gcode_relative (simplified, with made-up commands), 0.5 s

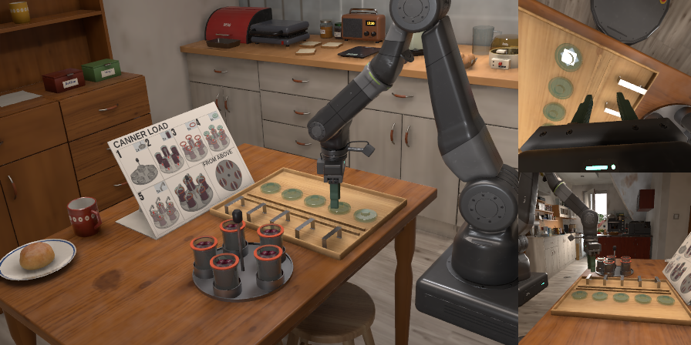R 459 3 861, 0 1 -100, -48 88 1, 44. Base. Camera -292 1112 1536, 62 -68 -40, -76 -65 -8

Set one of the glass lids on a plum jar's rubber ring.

G91 G1 X-27.6 Y-95.3 Z-25.7 A-0.3 B0.3 C-25.5 S43.9
